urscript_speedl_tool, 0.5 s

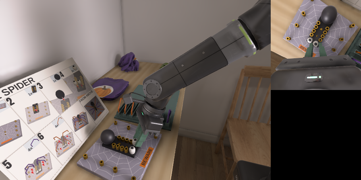R 0 403 379, -36 93 -7, -20 0 98, 19. Base. Camera 459, -1 48 88, 100 2 0

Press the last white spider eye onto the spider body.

speedl(in_tool([-0.008, 0.002, 0.017, 0.00, 0.00, 0.00]), a=5)
rq_move(237)
set_base([0.000, 0.000, 0.000])
